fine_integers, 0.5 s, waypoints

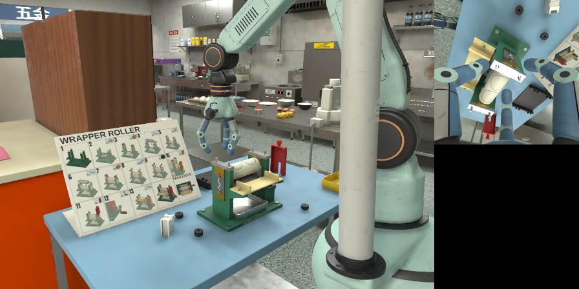R 392 96 240, 0 0 -100, 100 3 0, 58, tips 0 -37 147, 32 18 147, -32 19 146. Base. Camera -286 672 501, 74 -61 -27, -64 -77 0
39215,9587,23984,-21905,-22506,-14,5781,0,-3705,14702,3212,1812,14669,-3175,1857,14648,0,0,0

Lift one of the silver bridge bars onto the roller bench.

39679,7642,21584,-21949,-22535,106,5741,0,-3712,14700,3215,1823,14663,-3181,1865,14642,-56,37,-1
